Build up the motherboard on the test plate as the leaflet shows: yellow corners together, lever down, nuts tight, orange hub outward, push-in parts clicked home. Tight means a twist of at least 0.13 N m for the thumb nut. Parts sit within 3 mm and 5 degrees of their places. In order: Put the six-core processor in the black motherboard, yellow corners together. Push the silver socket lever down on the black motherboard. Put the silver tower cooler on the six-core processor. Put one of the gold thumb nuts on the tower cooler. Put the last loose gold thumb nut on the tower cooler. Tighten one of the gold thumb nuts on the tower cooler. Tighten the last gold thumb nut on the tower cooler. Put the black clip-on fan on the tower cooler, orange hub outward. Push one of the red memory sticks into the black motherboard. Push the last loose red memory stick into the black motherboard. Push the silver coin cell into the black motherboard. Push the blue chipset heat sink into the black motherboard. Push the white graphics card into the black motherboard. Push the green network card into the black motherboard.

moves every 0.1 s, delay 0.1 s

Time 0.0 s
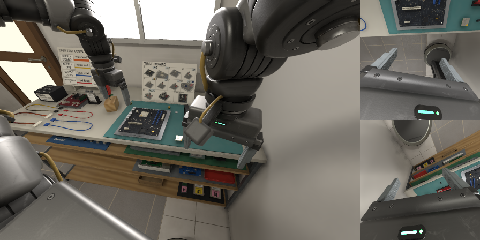C541 R520563295500600500409500541110e580486273 L436575369500600500591500459110e399494319 E525541

hold
B500500502
B501500508
B502500516
B503500525
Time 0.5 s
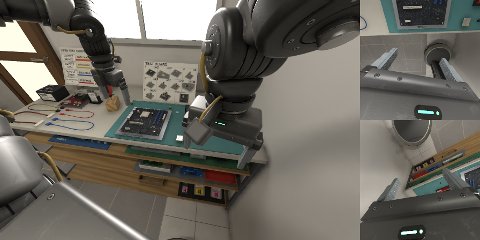C541 R520563295500600500409500541110e579486273 L435575369500600500591500459110e399494319 E525541

L498500500 B503500532
B504500540
B505500547
B506500555
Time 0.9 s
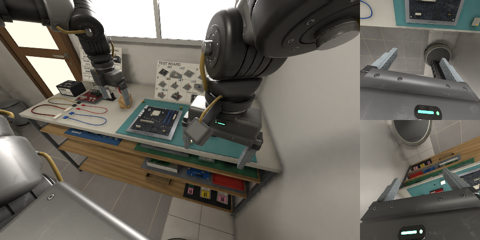C541 R520563295500600500409500541110e581486271 L435575369500600500591500459110e401494320 E525541

R499500500 B506500560
L499500500 B507500565
L499500499 B508501571
B508501575
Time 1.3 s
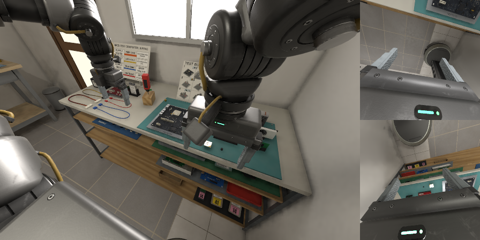C541 R520564295500600500409500541110e579486273 L435575369500600500591500459110e399494319 E525541

B508501578
B509501582
B509501583
B509501585
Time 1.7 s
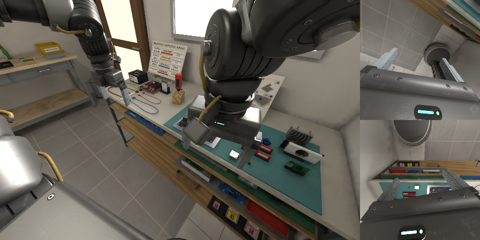C541 R520563295500600500409500541110e579486273 L435575369500600500591500459110e399494318 E525541

B509501586
L499500499 B509501586
B509501584
B509501581
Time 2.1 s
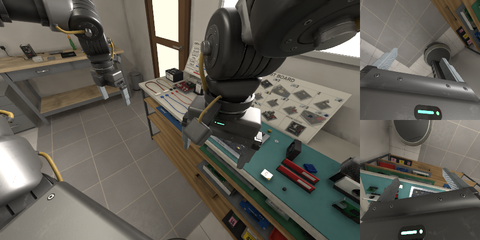C541 R520564295500600500409500541110e580486273 L435575369500600500591500459110e399494318 E525541

B509501579
B508501577
L501499500 B508501572
B507501567
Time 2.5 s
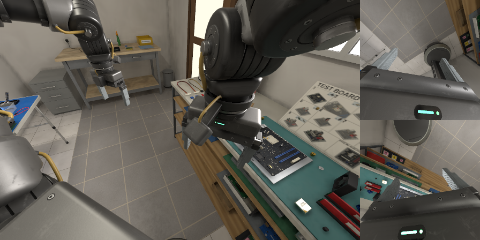C541 R520564295500600500409500541110e579486273 L435575369500600500591500459110e399494318 E525541

B506500562
B506500555
B506500550
B505500543
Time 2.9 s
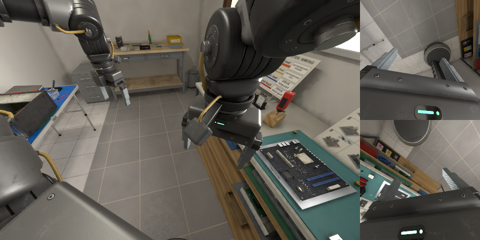C541 R520563295500600500409500541110e580486273 L435575369500600500591500459110e399494319 E525541

R501500500 L501500500 B503500535
L501500500 B502500527
L502499499 B502500520
B501500512
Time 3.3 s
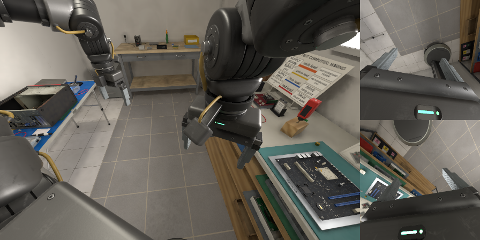C541 R520563295500600500409500541110e580486273 L435575369500600500591500459110e399494319 E525541

R502500500 L502500500 B502500504
B508500500
L501500501 B519500499
B530500499
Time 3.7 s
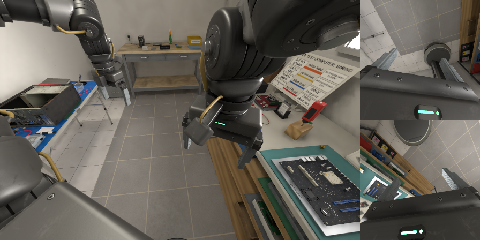C540 R520563295500600500409500541110e580486274 L436575370500600501591500459110e400494320 E525541

B541500499
B549500498
B557500498
B562500499
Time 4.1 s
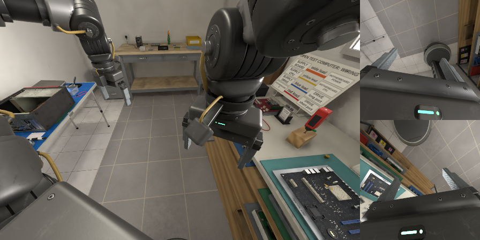C541 R520563295500600500409500541110e580486273 L436575369500600500591500459110e399494319 E525541

B566500500
B569500499
B568500499
B566500500
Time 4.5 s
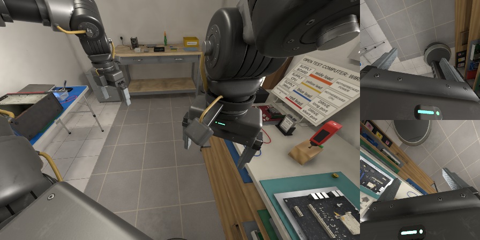C541 R520564295500600500409500541110e578486269 L435575369500600500591500459110e397494315 E525541

B562500500
B555500500
B547500500
B539500500
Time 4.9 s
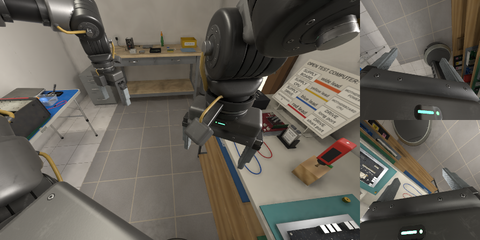C541 R520564295500600500409500541110e579486272 L435575369500600500591500459110e399494318 E525541

B528500500
B517500500
B506500499
B501500494
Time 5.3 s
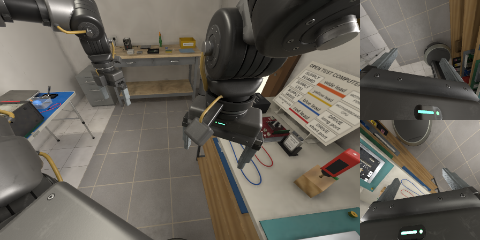C541 R520564295500600500409500541110e579486272 L435576369500600500591500459110e399494318 E525541

B500500486
L501499499 B500500476
B500500466
L503500502 B500500457
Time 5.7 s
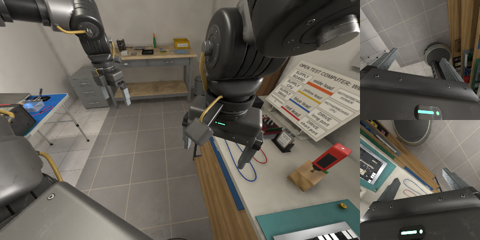C541 R520563295500600500409500541110e580486273 L436575369500600500591500459110e399494319 E525541

R502500499 B500500449
L502499499 B499500442
B499500436
B500500429
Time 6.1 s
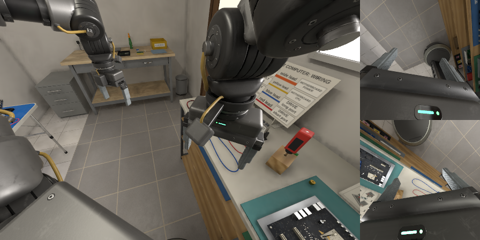C541 R521563295500600500409500541110e580486273 L436575370500600500591500459110e400494319 E525541

B500500425
B500500420
B500500418
L501499499 B500500417
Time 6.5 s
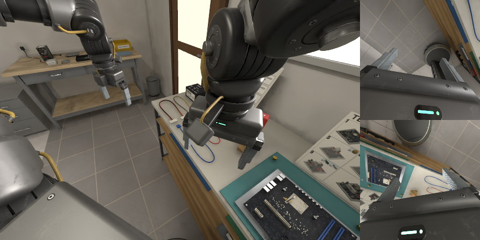C541 R521564295500600500409500541110e580486273 L436575369500600500591500459110e400494319 E525541

L501499499 B500500416
B500500417
B500500419
B500500422
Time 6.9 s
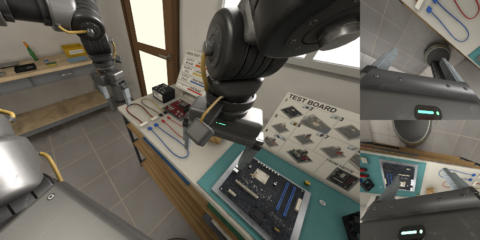C541 R521564295500600500409500541110e580486273 L436575370500600500591500459110e400494319 E525541

B501500427
B501500432
B500500437
L499500499 B500500443
